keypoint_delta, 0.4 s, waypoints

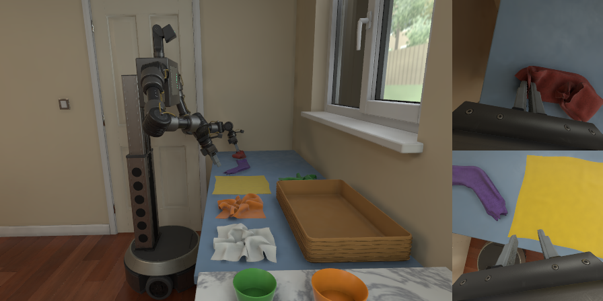R -58 401 1452, 40 90 17, 40 -1 -92, 42. L 84 482 2076, 34 93 -11, 0 -12 -99, 6. Base. Camera 1299, 0 22 98, 100 2 0

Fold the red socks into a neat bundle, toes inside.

R500500500 L499486486500503523500498511 B500500500
